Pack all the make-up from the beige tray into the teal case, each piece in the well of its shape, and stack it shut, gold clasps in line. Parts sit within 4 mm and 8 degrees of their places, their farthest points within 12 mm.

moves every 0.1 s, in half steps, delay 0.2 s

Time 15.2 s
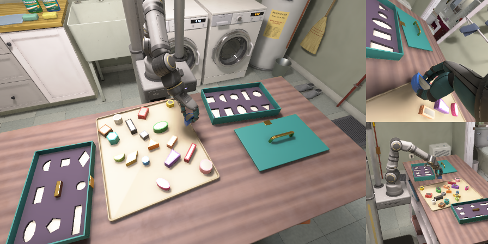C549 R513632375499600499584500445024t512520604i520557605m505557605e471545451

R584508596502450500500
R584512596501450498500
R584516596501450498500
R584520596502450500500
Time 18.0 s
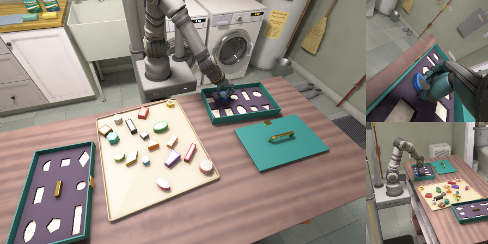C549 R552648418502600498598499521024t512520604i520557605m505557605e478548442

Rt501507499i500497500m500497499
Rt500499500i500499500m500499500
Ri500501500m500501500
Rt500499500i500502500m500502500
Rt500499500i500503500m500503500
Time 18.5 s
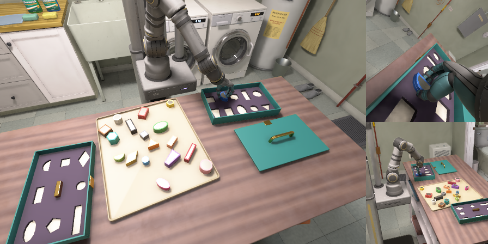C549 R552648418502600498598499521027t512518604i520558605m505557605e478548442

Rt500498500i500503500m500503500
hold
Ri500502500m500502500
R498492499m500502500
R498478499
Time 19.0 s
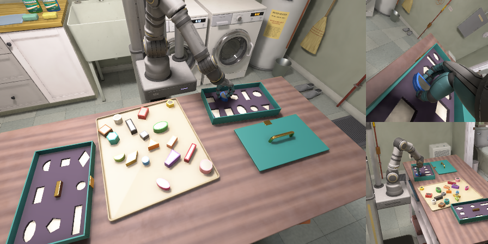C549 R552648418502600498598499521033t512517604i520562605m506562605e478548442

R486464493t500498500i500502500m500502500
R467456484500498500500
R437456471500496500500
R407462458500492502500
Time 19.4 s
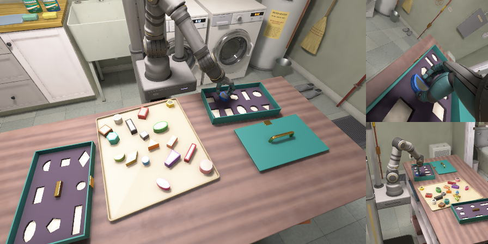C549 R550643417502600498598499521036t512515604i520564605m506564605e477546446

R386470448502490501500
R374480443502488501500
R370486442502488501500
R367492441500488502500
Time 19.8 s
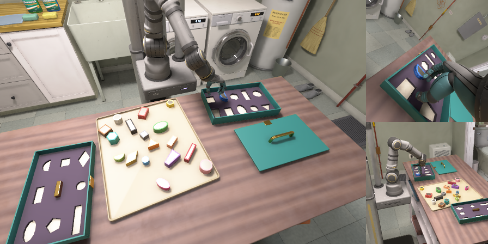C549 R531637409502600499596499527037t512515604i520564605m506564605e474545453

R367494441500488502500
R367498439500488502500
R367500439500488502500
R365504439500488502500
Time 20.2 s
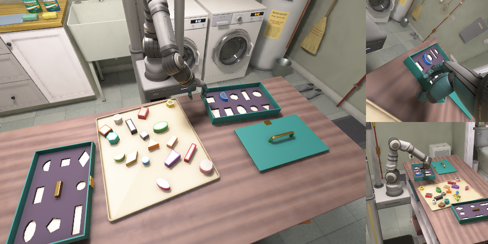C549 R512636400501600499595499532037t512515604i520564605m506564605e470545451

R366506441500488502500
R367506441500488502500
R367508441500488502500
R369508440500488502500
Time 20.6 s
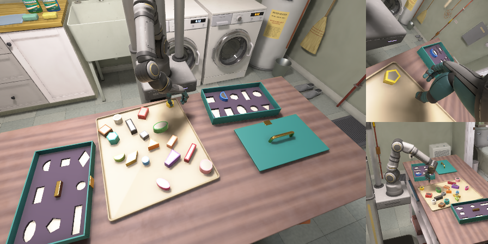C549 R490637391501600499592499539037t512515604i520564605m506564605e466547443

R367512441500488502500
R369514440500488502500
R374514443500488502500
R382516447500488502500
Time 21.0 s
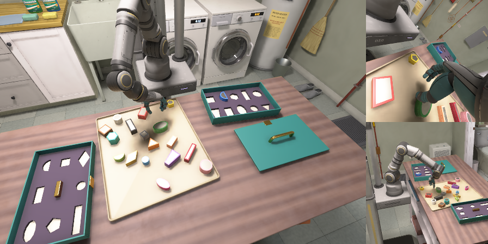C549 R468638381501600499589499545037t512515604i520564605m506564605e459552432

R400514455500490502500
R423512466500492502500
R451508477
hold
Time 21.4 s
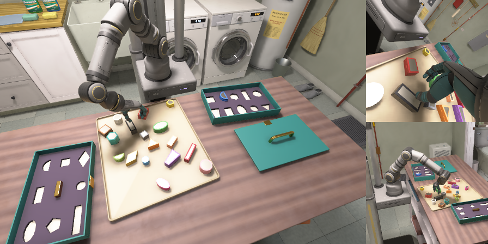C549 R451641373501600500586499551037t512515604i520564605m506564605e452560424

R490502494
hold
hold
hold
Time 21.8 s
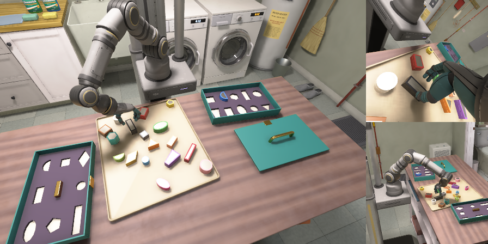C549 R447641372500600500586500551037t512515604i520564605m506564605e450562422

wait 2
R500508502
R500516502
R500526502
R500530500t501503500i500497500m500497500
R500530500t501505500i500495500m500495500
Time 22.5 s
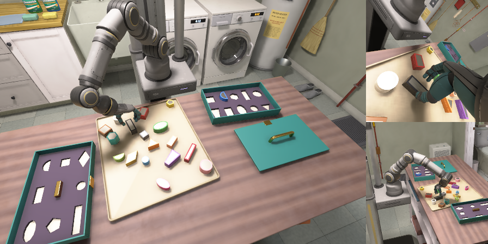C549 R447644372500600500586500551037t512515604i520564605m506564605e450562422

R500524500i500495500m500495500
R500516500t500504500i500495500m500495500
Rt500503500i500495500m500495500
Rt500503500i500495500m500495500
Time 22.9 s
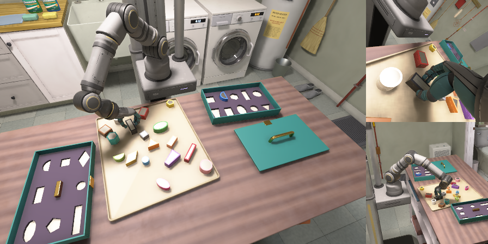C549 R447648372500600500586500551025t513520604i520558605m506558605e449564420

Rt500499500m500499500
Rt500504499i500498499m500498499
Rt501510498i499496499m500496498
Rt501515496i499495498m499495497
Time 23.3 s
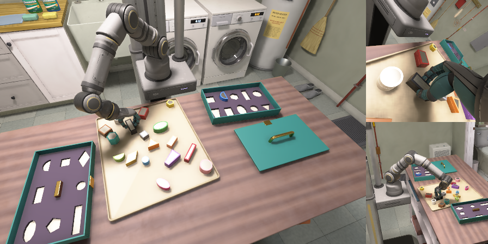C549 R448648372500600500586500551024t513519604i520555606m506556605e449564420

Rt501513497m499495498
R502494500t501513497i499493498m500494498
R507480502
R520464507
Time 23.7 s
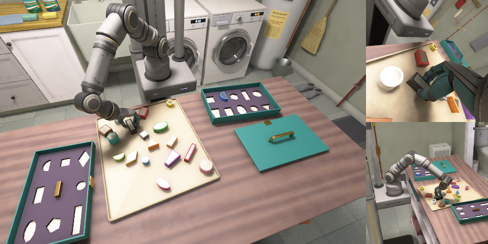C549 R448648372500600500586500551021t513521604i520555605m505555605e449564420

R544448518500502500500
R573444527500506500500
R598448537500508500500
R614458543500508500500
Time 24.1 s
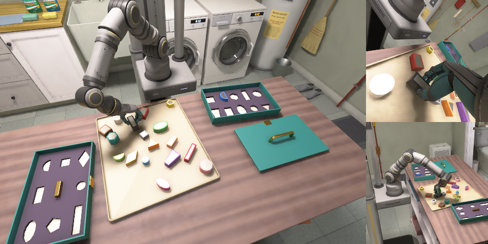C549 R455640375500600500587500550021t513521604i520555605m506555605e453559425

R621466548500510500500
R626474549500510500500
R626480551502510500500
R626486551501510498500
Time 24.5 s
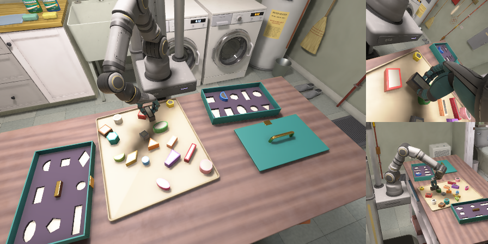C549 R473635382499600499589501546021t513521604i520555605m506555605e460551435

R626488551501508498500
R626492549500510498500
R628494550500510500500
R628498550500510500500
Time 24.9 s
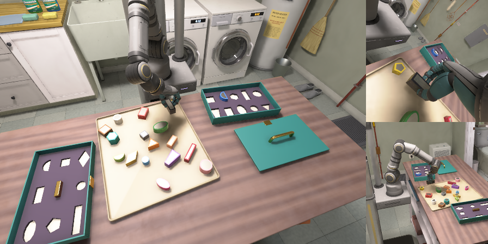C549 R494633390500600500591500541021t513521604i520555605m506555605e467547443

R628500550500510500500
R626502549500508498500
R626502549500510498500
R626504549501510498500
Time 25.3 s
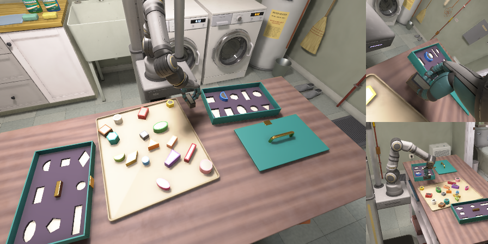C549 R518633399499600500594501535021t513521604i520555605m506555605e471545449

R626506549501510498500
R626510549500510498500
R626512549500510498500
R628514548500510498500
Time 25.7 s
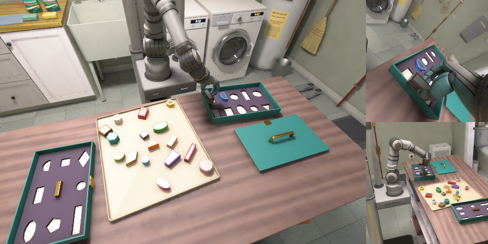C549 R536634406499600500595501530021t513521604i520555605m506555605e474545449

R628516548500508498500
R627518546500508498500
R625522547500510498500
R621524546500510498500
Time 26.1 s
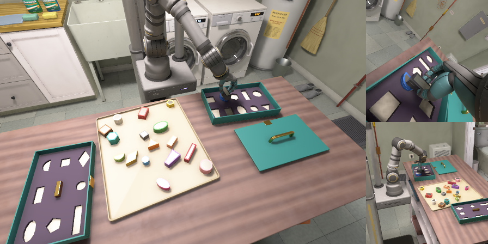C549 R557637415499600500597501525021t513521604i520555605m506555605e480548443

R612524542500510498500
R593522534
R570518526500506498500
R545514515
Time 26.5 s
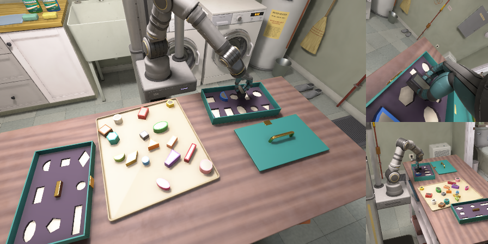C549 R576641422499600500598500520021t513521604i520555605m506555605e489552438

hold
hold
hold
hold
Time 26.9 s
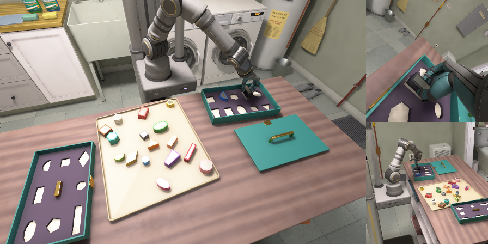C549 R582643424500600500598500519021t513521604i520555605m506555605e494554437

hold
hold
hold
R497498497
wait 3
R502504500499500502500
R502510500499498502500
R502514500
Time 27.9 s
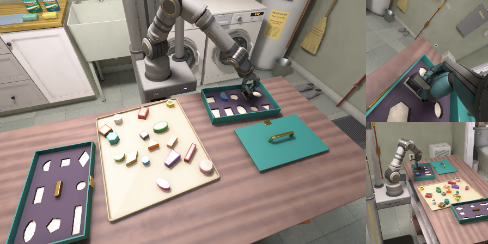C549 R582643424500600500598500519021t513521604i520555605m506555605e494554437

R500516498
R500518498
R498518500
R498512500
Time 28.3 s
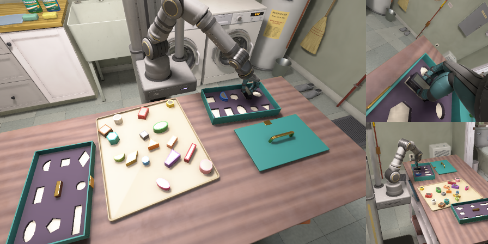C549 R582646424499600499598501520021t513521604i520555605m506555605e495556436

hold
hold
hold
Rt501510498i500495499m499496499
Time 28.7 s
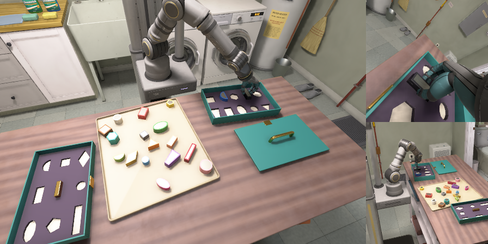C549 R582648424499600499598501520021t513521604i520555605m506555605e496556435

R497498497t500503500i500498500m500499500
Rt500499500i500501500m500501500
Rt500499500
Rt500498500i500502500m500502500
Rt500498500i500503500m500502500
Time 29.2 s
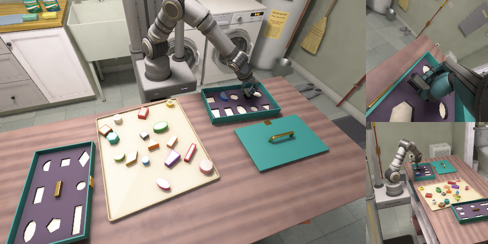C549 R582647424499600499598501520025t513519604i520557605m506557605e496556435

Rt500498500m500503500
Rt500499500i500503500m500503500
R498492499
R498478499
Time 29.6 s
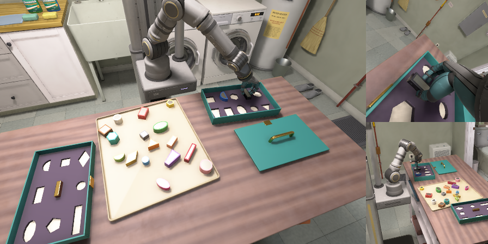C549 R582647424499600499598501520029t513518604i520560605m506560605e495556435

R484464494t500496500i500505500m500505500
R460456487500502500500t500493500i500507500m500507500
R426458477500504500500
R395464467500508500500
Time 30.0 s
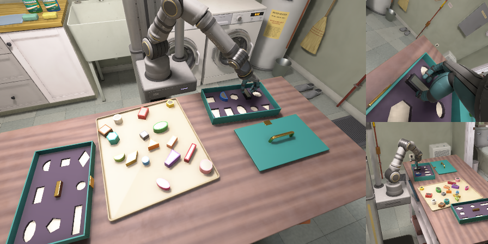C549 R579642423499600499598501519040t513513604i520566605m506566605e493554437

R374472460500512500500
R365480456500512502500i500501500
R361488455500514502500
R359492455502512501500
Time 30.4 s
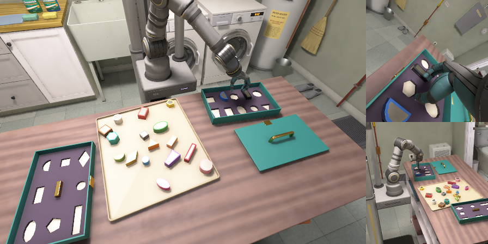C549 R559637416499600499599501513044t512511604i520568605m506568605e481547445

R359494457502514500500
R359496457502512500500
R360498459500514500500
R358500460500512502500
